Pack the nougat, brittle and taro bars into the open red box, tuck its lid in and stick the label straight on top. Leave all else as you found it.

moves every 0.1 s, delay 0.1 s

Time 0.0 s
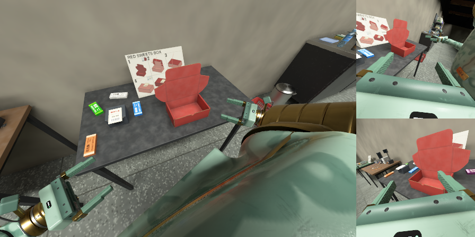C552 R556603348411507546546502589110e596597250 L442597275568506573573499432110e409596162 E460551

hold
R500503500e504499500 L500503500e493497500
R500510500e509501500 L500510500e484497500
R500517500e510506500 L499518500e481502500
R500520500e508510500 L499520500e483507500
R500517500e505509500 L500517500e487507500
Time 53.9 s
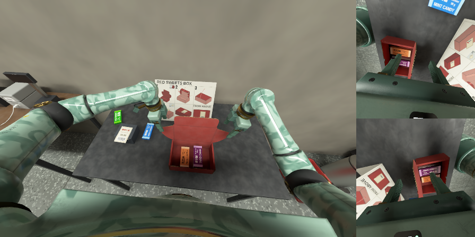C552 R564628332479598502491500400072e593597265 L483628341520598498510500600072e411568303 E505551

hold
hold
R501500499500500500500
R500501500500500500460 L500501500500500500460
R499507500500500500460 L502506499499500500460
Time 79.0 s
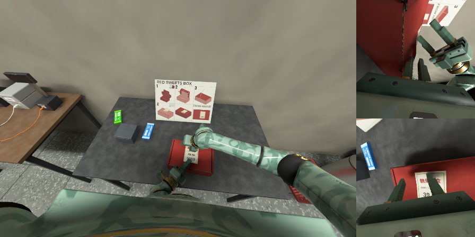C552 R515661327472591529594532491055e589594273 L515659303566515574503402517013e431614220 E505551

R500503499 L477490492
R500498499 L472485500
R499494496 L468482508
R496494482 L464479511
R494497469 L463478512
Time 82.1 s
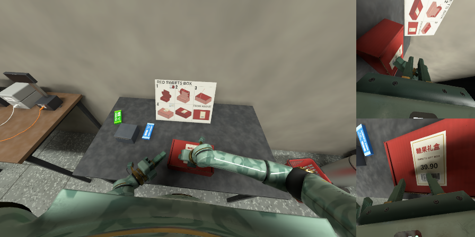C552 R511661308471591529594533491056e593598265 L485642307566514574503401517013e404604218 E505551

R500490501
hold
hold
hold
R508493499500500500516 L493496501500500500540
R517487498 L487492502500500500540
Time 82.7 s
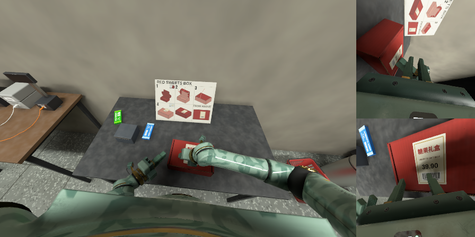C552 R511659308471591529594533491056e594597265 L484642307566514574503401517013e403604218 E505551

R525481498 L486491503500500500540
R531477497 L488492502500500500523
R537473496 L493495501
R539471496
R536473497
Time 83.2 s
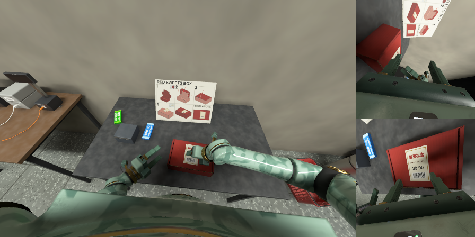C552 R527647306471591530594533491072e611587261 L479638309566515573503402517072e398601218 E505551

R532477497
R525482498
R518486499
R509493499
hold
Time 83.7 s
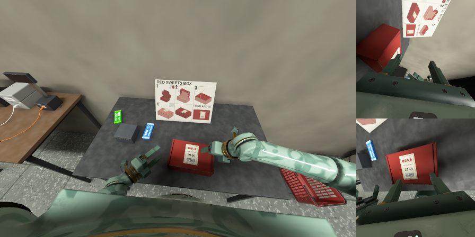C552 R541636305471591530594533491072e621578257 L479638309566515574503401517072e398601218 E505551

hold
R500500500 L499499500
hold
L500500500
hold
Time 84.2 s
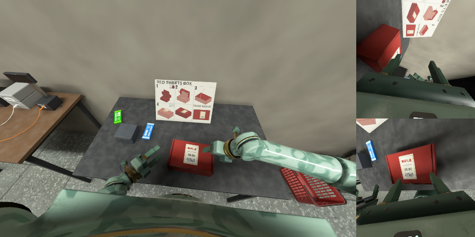C552 R541636305471591529594533491072e621578257 L478638309566515574503401517072e398601218 E505551

hold
hold
hold
hold
hold
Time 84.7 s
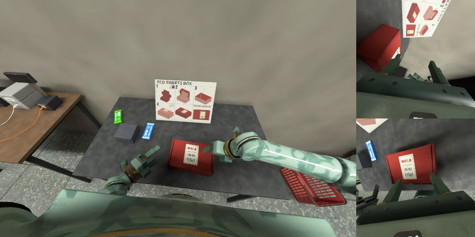C552 R541636305471591529594533491072e621578257 L478638309566515574503401517072e398601218 E505551

done
